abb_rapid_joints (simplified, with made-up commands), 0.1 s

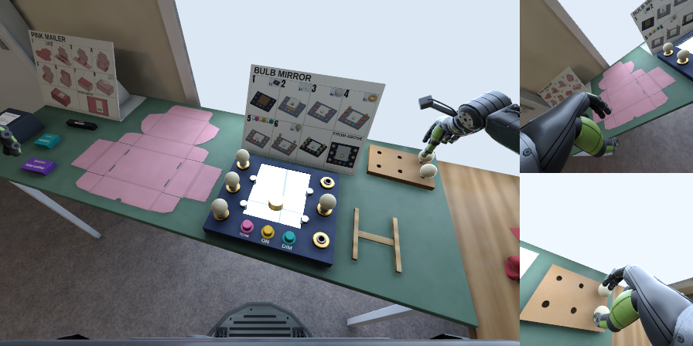R joints 79 64 -89 72 59 -56 54, 579 -515 133, -1 1 -100, 83 -56 -1, 53, tips 15 13 124, 24 80 125, 6 80 125, -10 40 66, -21 39 60. L joints 86 105 -68 110 100 -69 -4, 361 483 310, 1 -1 -100, -98 19 -1, 45, tips 15 -16 125, 24 -77 125, 6 -77 125, -10 -40 66, -22 -39 59. Torso joints 429. Base. Head 0 52. Camera 97 0 611, 62 0 -78, 0 -100 0
T_ROB_R: MoveAbsJ [79.3,63.7,-88.7,72.1,59.2,-55.6,53.6], v10, fine, tool0;
T_ROB_R: g_MoveTo 52.6;
T_ROB_R: Set_thumb [14.8,12.8,124.3];
T_ROB_R: Set_index [23.7,80.5,125.4];
T_ROB_R: Set_middle [6.3,80.3,125.4];
T_ROB_R: Set_ring [-10.0,40.3,66.0];
T_ROB_R: Set_little [-21.5,38.8,59.8];
T_ROB_L: MoveAbsJ [85.9,104.8,-68.1,110.1,100.4,-69.0,-4.4], v10, fine, tool0;
T_ROB_L: g_MoveTo 45.5;
T_ROB_L: Set_thumb [15.2,-16.4,124.6];
T_ROB_L: Set_index [24.1,-76.9,124.9];
T_ROB_L: Set_middle [6.3,-76.9,125.2];
T_ROB_L: Set_ring [-9.8,-40.3,65.6];
T_ROB_L: Set_little [-21.6,-39.3,59.2];
Set_torso [428.7];
Set_base [0.0,0.0,0.0];
Set_head [0.0,51.7];

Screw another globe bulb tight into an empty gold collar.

T_ROB_R: MoveAbsJ [78.4,57.0,-87.2,54.6,61.9,-53.5,48.3], v800, fine, tool0;
T_ROB_R: Set_thumb [14.9,12.9,124.3];
T_ROB_R: Set_index [23.7,81.1,125.4];
T_ROB_R: Set_middle [6.3,80.1,125.3];
T_ROB_R: Set_ring [-10.1,40.4,65.2];
T_ROB_R: Set_little [-21.2,38.7,59.8];
T_ROB_L: g_MoveTo 44.9;
T_ROB_L: Set_thumb [15.5,-16.7,124.4];
T_ROB_L: Set_middle [6.3,-76.4,125.1];
T_ROB_L: Set_ring [-9.8,-40.8,65.1];
T_ROB_L: Set_little [-21.4,-39.3,58.9];
Set_base [0.0,-0.1,0.0];
